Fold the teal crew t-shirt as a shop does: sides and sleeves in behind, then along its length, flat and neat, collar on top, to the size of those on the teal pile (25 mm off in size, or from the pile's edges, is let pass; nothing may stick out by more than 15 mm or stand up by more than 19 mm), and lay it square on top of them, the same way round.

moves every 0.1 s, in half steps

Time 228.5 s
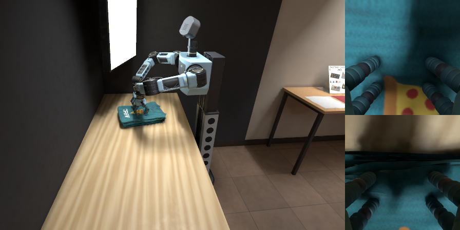C529 R439680607500600500593500537061t519461631i519539631m481538631r481461631e470594669 L450680572500600500407500463052t519534631i519466631m481466631r481534631e479600506

R503462499 L503462497
R503460499 L503462497
R503464499e502482505 L503464497
R503476499e498484499 L503476497
R501486498e498490499 L503486499
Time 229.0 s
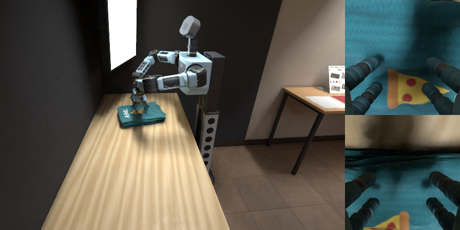C529 R439673607500600500593500537062t519461631i519539631m481539631r481461631e471590671 L450673572500600500407500463053t519535631i519465632m481466632r481534632e479596504

hold
hold
hold
R500492500t500497500i500502500m500502500r500497500 L503492493t500503500i500497499m500497499r500503499
R498486499t500494500i500506500m500506500r500494500 L502486484t500506500i500494499m500494499r500506499
R494478498t500494500i500506500m500506500r500493500 L502478477t500507500i500493499m500492499r500507499
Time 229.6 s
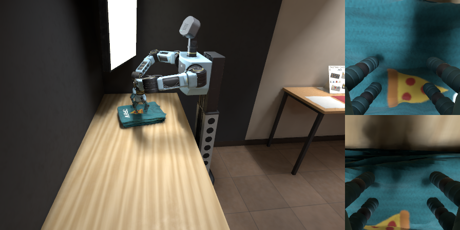C529 R439672607500600500593500537066t519459631i519541631m481541631r481459631e471590671 L450672571500600500407500463057t519537631i519463631m481464631r481536631e479596503

R493474497t500495500i500505500m500505500 L502474471i500495500m500494500
R491470496t500494500i500507500m500507500r500493500 L503470469t500508500i500492500m500491500r500509500
R488466498t500495500 L502468467t500505500i500495500m500495500r500506500
R488464498t500491500i500509500m500509500r500491500 L502466467t500510500i500489500m500489500r500511500
R488464498t500495500i500505500m500505500r500495500 L503464465t500504500i500495500m500495500r500505500
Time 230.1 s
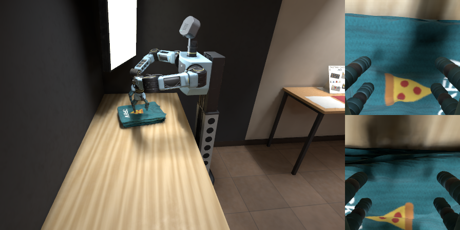C529 R436665607500600500593500537084t519450631i519550631m481550631r481450631e471588671 L450666565500600500407500463077t519547631i519454631m481454631r481546631e479592496

R488466498t500491500i500510500m500510500r500490500 L503464465t500511500i500488500m500488500r500512500
R488466498t500495500i500506500m500506500r500494500 L503464465t500505500i500495500m500495500r500505500
R490468498t500491500i500510500m500510500r500490500 L504468467t500512500i500488500m500488500r500512500e509480471
R490470498t500495500i500506500m500506500r500494500 L503470469t500505500i500494500m500494500r500506500e508478473
R493472497t500493500i500507500m500507500r500493500 L504474474t500509500i500490500m500490500r500510500
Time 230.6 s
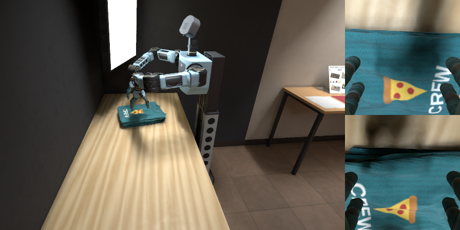C529 R433658607500600500593500537107t519438631i519562631m481562631r481438631e471584671 L450658557500600500407500463104t519561631i519441631m481440631r481559631e481588488

R494478498 L502480477
R496484499i500503500r500497500 L501484485i500495500r500505500
hold
hold
R503498499
hold
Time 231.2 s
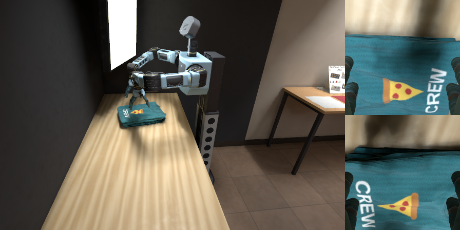C529 R432655606500600500593500537112t519434631i519566631m481566631r481434631e471584671 L450655554500600500407500463112t518566631i519434631m481434631r481566631e482586486

R503500499t500504500i500496500m500496500r500504500 L503502499t500496500i500504500m500504500r500496500
R499510497t500506502i500491503m500492503r500509503 L499510497t500495502i500509503m500508503r500491503
R495520496t500504500i500496500m500496500r500504500 L495518496t500496500i500504500m500504500r500496500
R492528493t500504499i500497499m500497499r500503499 L493524497t500497499i500504499m500503499r500496499
R492528493t500508499i500493499m500493499r500507499 L491526496t500492499i500507499m500507499r500493499
